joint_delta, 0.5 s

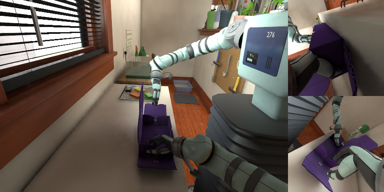R joints 42 62 -52 108 113 -55 -42, 422 -155 97, 11 14 -98, 0 99 14, 33, tips 13 16 104, 18 63 105, 4 62 105. L joints 13 40 -47 111 -8 -26 -13, 441 107 28, 87 5 -48, -9 99 -5, 0, tips 12 -35 103, 18 -44 105, 3 -45 106. Torso joints 258. Base. Camera 433 537 424, 6 -92 -40, -100 -8 2

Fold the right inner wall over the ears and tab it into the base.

R279516683435625571103501t500500500i500500500m500500500 L474477520479443539489500t505468480i498522487m501513492 B500500500
